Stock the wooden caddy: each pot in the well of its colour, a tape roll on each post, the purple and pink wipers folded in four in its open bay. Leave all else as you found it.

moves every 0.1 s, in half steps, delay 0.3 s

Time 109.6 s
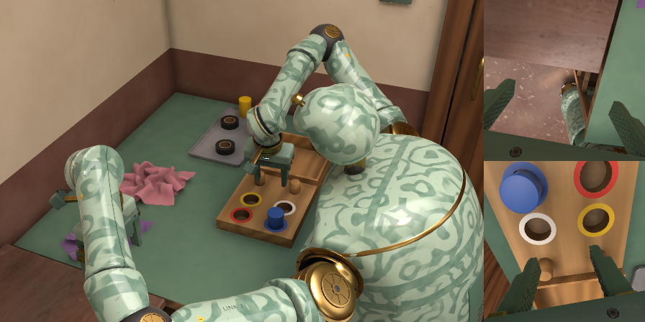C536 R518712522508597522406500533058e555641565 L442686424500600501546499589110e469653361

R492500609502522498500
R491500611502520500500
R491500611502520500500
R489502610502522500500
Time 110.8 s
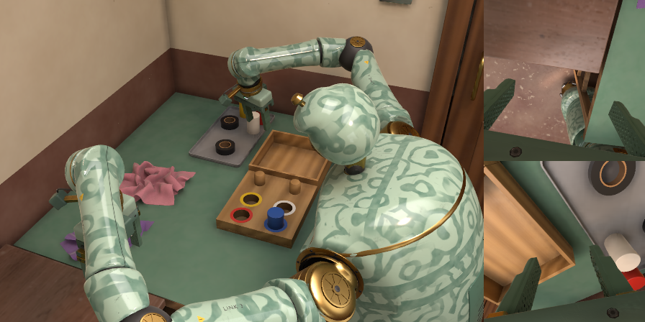C536 R513712589517597516430501571058e575656580 L442686424500600501546499589110e469653361

R494502566504514501500
R496500538
hold
hold
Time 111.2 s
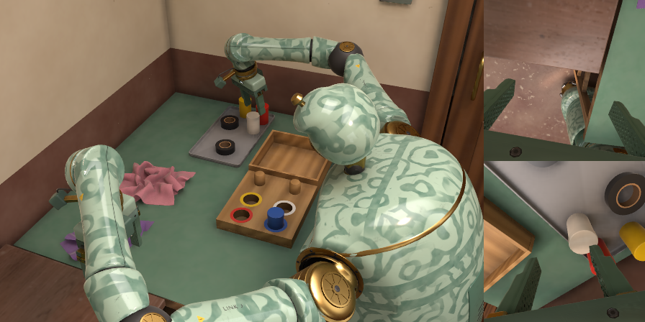C536 R511712609520597514441501581058e569659579 L442686424500600501546499589110e469653361

hold
hold
R504520501
R505540503
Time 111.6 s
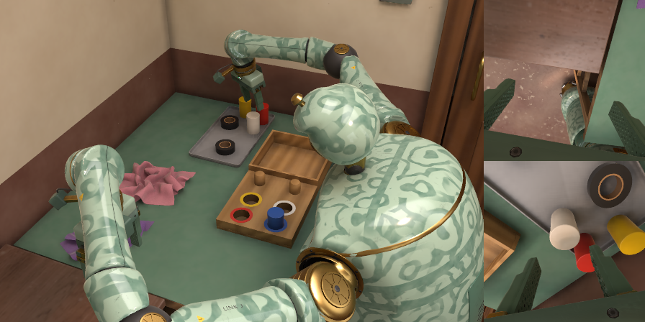C536 R511713614520597514443500582058e566660579 L442686424500600501546499589110e469653361

R505552503
R504550501
R502546500
R500538500
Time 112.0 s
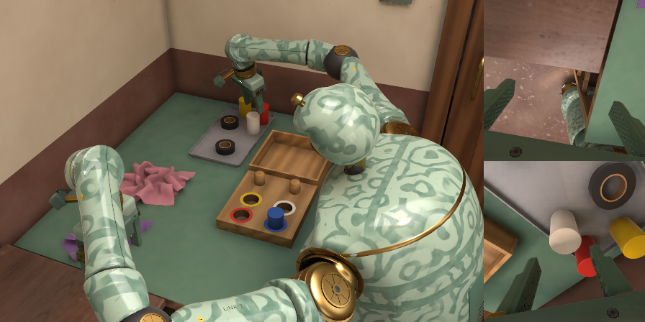C536 R511717614520597515443499582058e567662579 L442686424500600501546499589110e469653361

R500524500
hold
hold
R500498498500500500460
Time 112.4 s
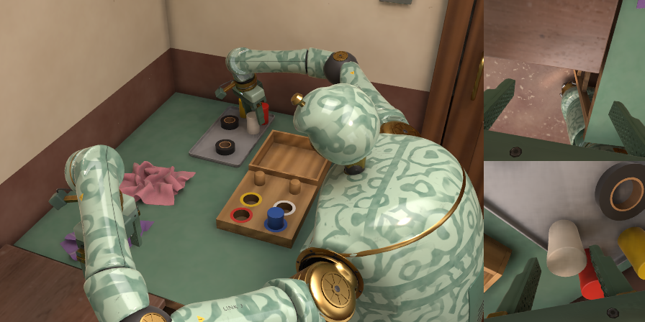C536 R512726615520597514443500582058e567667580 L442686424500600501546499589110e469653361

R500498498498500500460
R502498498498500500460
R502500500500500500490
R502500500502500500490
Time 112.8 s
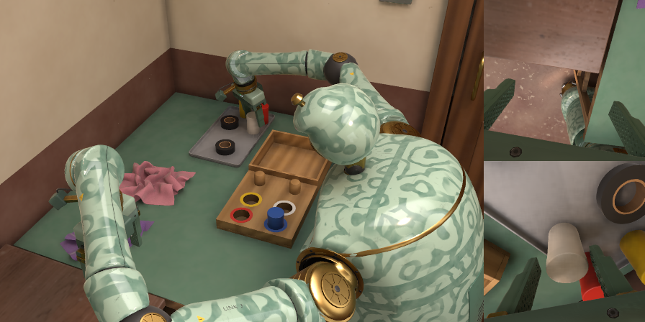C536 R511728615520597514443500582040e567667580 L442686424500600501546499589110e469653361

R500500500500500500490
hold
hold
hold
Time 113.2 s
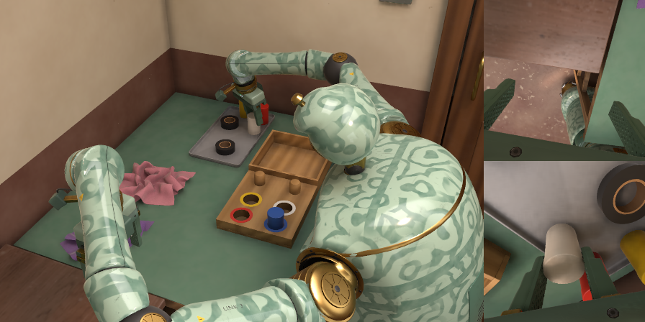C536 R512728615520597514443500582040e567667580 L442686424500600501546499589110e469653361

hold
hold
R502472498
R502442498
R503412495
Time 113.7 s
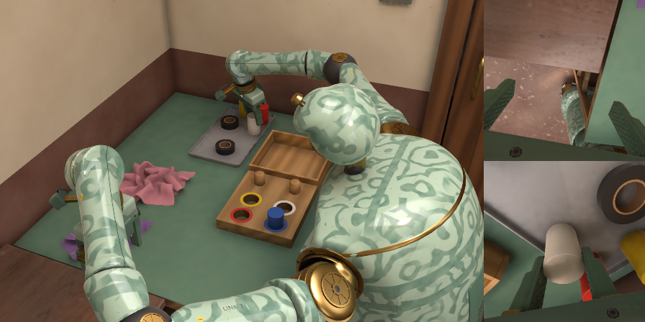C536 R512728615520597514443500582040e567667580 L442686424500600501546499589110e469653361

R503406484e502448488
R510428451e522452494
R516460415500502498500
R519484398
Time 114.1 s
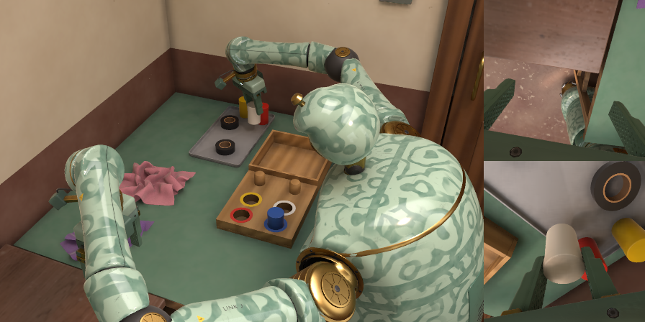C536 R512715614520597514443500582040e568663580 L442686424500600500546499589110e469653361

R521496392498504500500
R519500390
R521500390
R519500390498502498500
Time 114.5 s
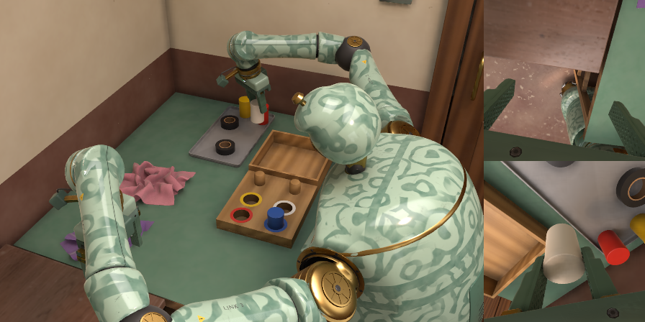C536 R514707595520597515444499583040e575654579 L442686424500600500546499589110e469653361

R519502390
R519502390e493484492
R521500390496502499500e488486491
R521500390
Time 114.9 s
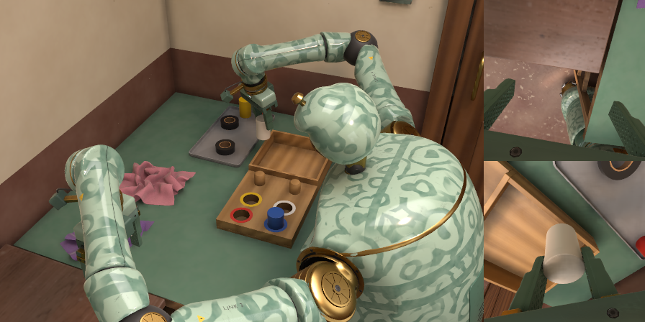C536 R518708572520597515445499583040e577649578 L442686424500600500546499589110e469653361

R519500390498502500500
R519500388
R519500388498502500500
R519502390
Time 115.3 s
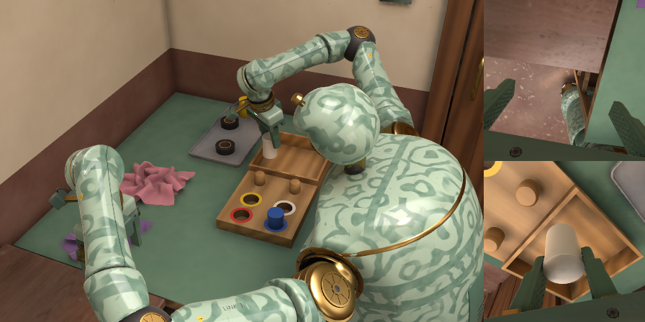C536 R521708550520597514446499584040e574645575 L442686424500600500546500589110e469653361

R519504392498502500500
R519516398
R517532410496502499500
R510546443
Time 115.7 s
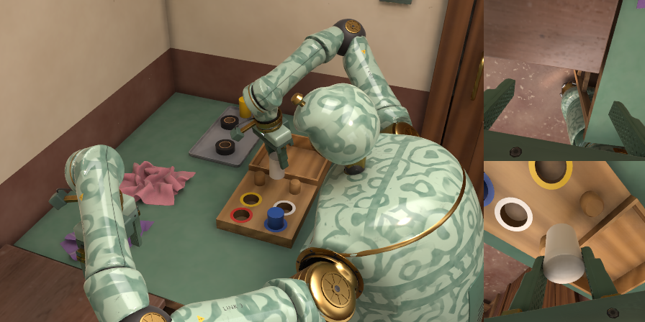C536 R524708528520597514447499585040e564638568 L442686424500600500546500589110e469653361

R505552475
R502536492
hold
hold
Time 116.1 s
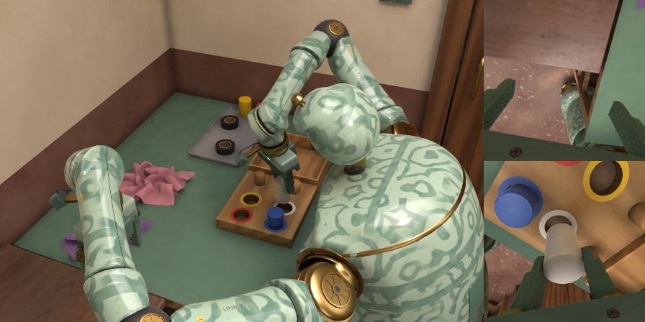C536 R526716515521597513447500585040e554639563 L442686424500600500546499589110e469653361

hold
R502500500
R502504500
R502508500
R504510501
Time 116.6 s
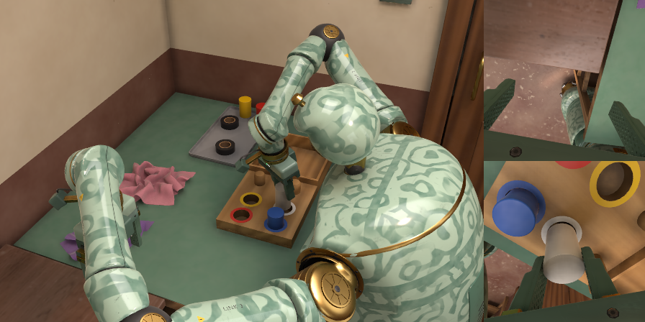C536 R526718515521597513447500585040e553640564 L442686424500600501546499589110e469653361

R504510501
R504510501
R502510500
R502510500
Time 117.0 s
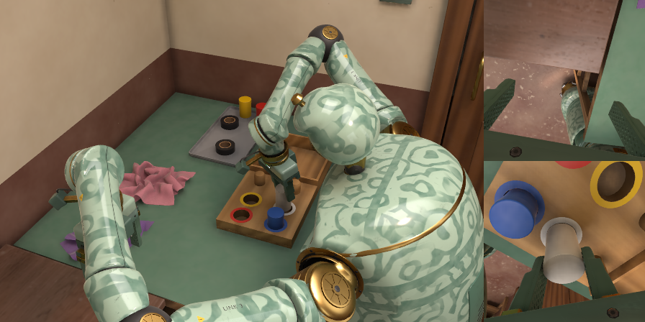C536 R527720515521597513447500585040e553641564 L442686424500600501546499589110e469653361

R502512500
R502512500
R502510498
R502510498
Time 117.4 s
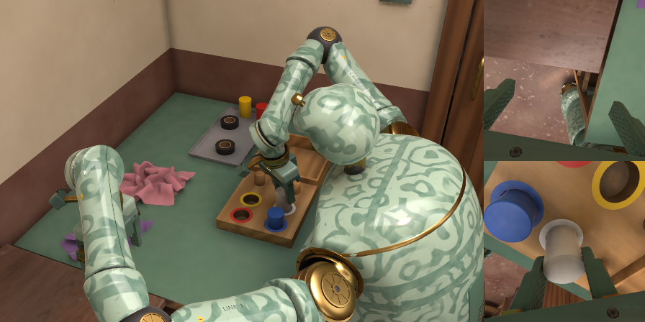C536 R527722515521597513447500585040e552642564 L442686424500600501546499589110e469653361

R500510500
R500510500
R500508500
hold
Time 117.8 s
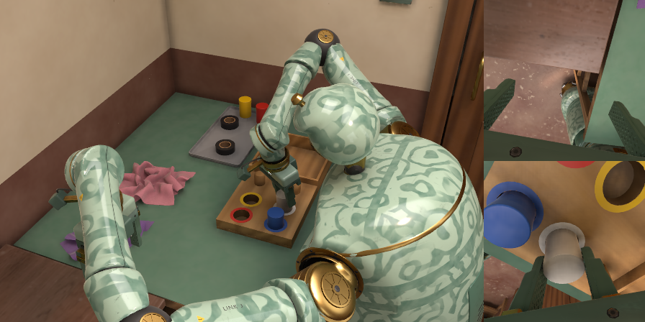C536 R527725515521597513447500585040e551644565 L442686424500600501546499589110e469653361

hold
hold
hold
R502502500500500500513
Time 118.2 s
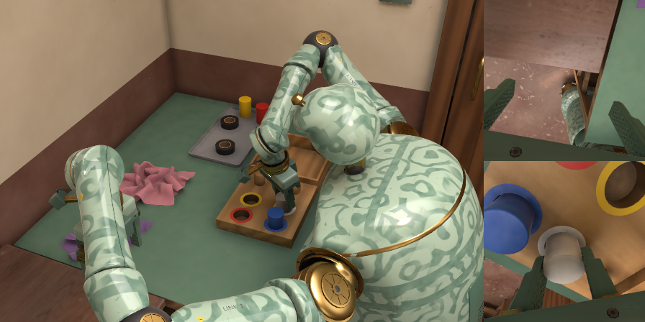C536 R527726515521597513447500585040e550645565 L442686424500600501546499589110e469653361

hold
hold
R500498498
hold
hold
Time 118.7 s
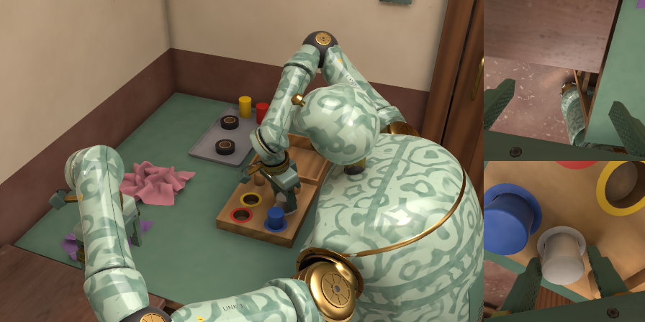C536 R527727516521597513447500585053e550645565 L442686424500600501546499589110e469653361

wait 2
R502468500
R501438506500500500505
R499428533502494500500
R497440565502486498500
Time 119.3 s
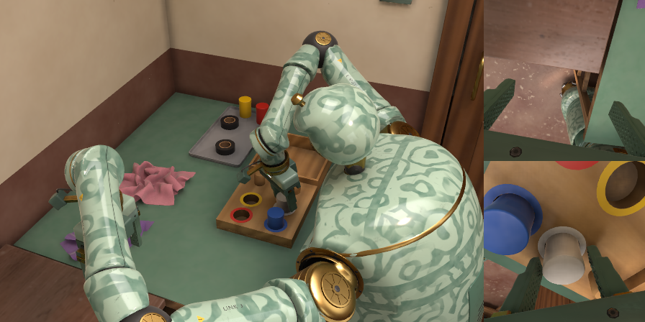C536 R527725515521597513447500585053e551644565 L442686424500600500546499589110e469653361

R493464594505480497500
R491486612505476497500
R492498619507474497500
R491500621507474497500
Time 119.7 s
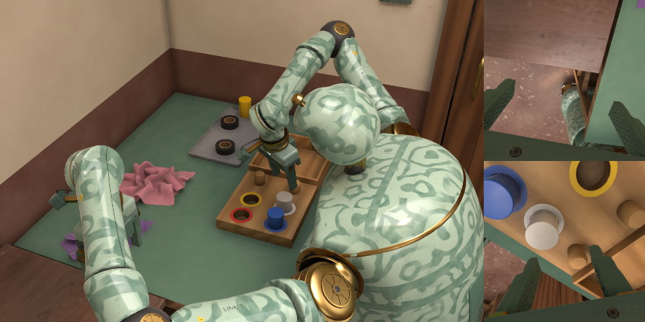C536 R527713524520597515442500582058e560639567 L442686424500600501546499589110e469653361

R491500621507474497500
R491500623507474497500
R491500623507474497500
R491500621507474497500
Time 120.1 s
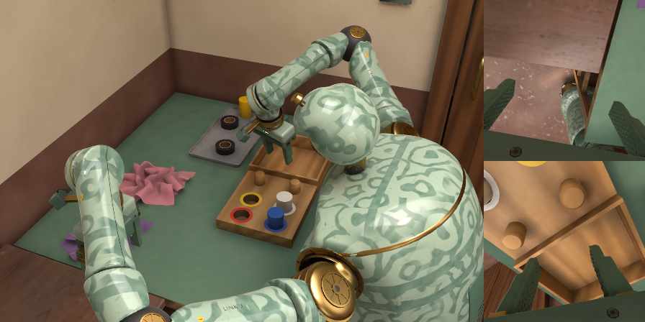C536 R525712548519596521429499570058e572646575 L442686424500600501546499589110e469653361

R491500621507474497500
R491500621509474498500
R491500623508474500500
R491500623506474499500
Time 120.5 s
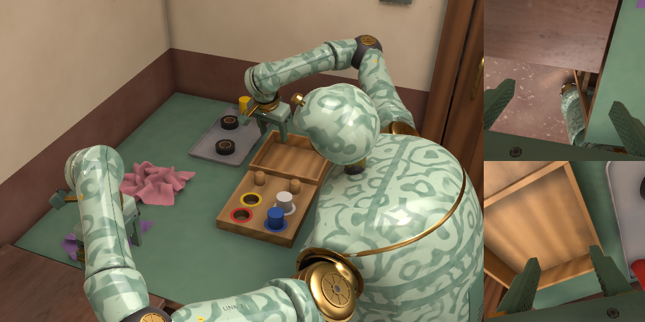C536 R523712576516595527416499554058e583657581 L442686424500600501546499589110e469653361

R491500623507472497500
R491500621509472498500
R492500619508474500500
R492500617506476499500
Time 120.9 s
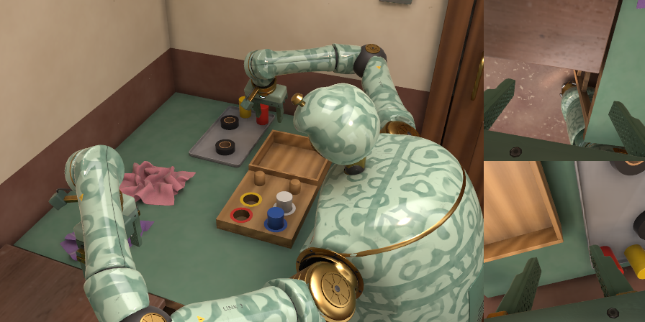C536 R521713601512594532407499537058e586664583 L442686424500600501546499589110e469653361

R491500600506478499500
R494500576506482499500
R497500542
hold
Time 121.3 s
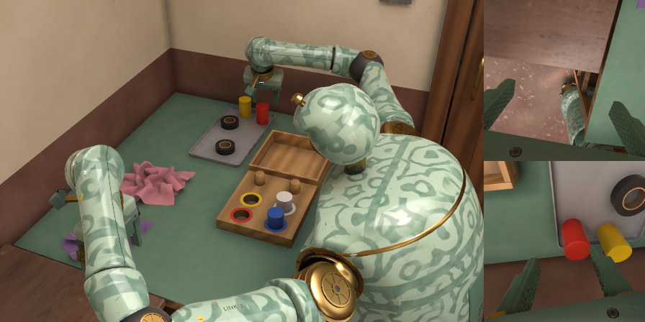C536 R519713623508593536402500521058e584669583 L442686424500600501546499589110e469653361

hold
R502498500
R502502502
R500518502
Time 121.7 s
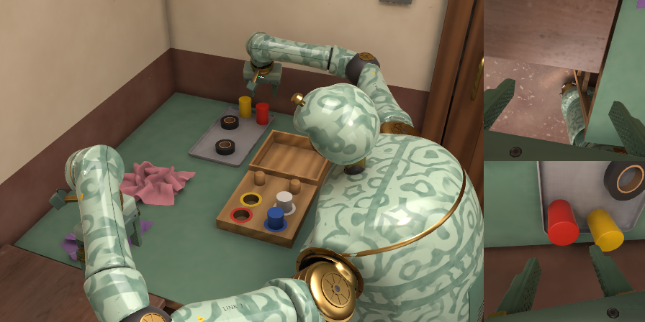C536 R519713629506592538401500517058e583669583 L442686424500600501546499589110e469653361

R500536500
R502548500
R502550502
R500548500
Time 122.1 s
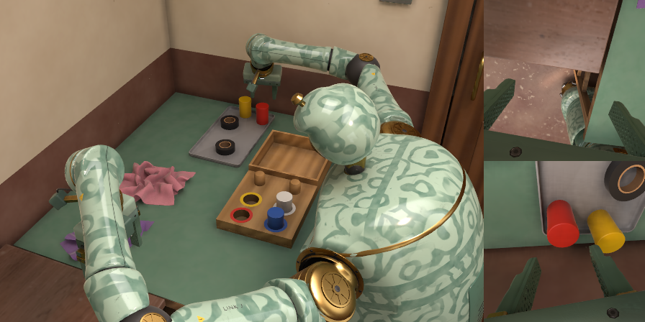C536 R519717629506592538401500517058e583671584 L442686424500600501546499589110e469653361

R500540500
R500524500
R502508500
hold
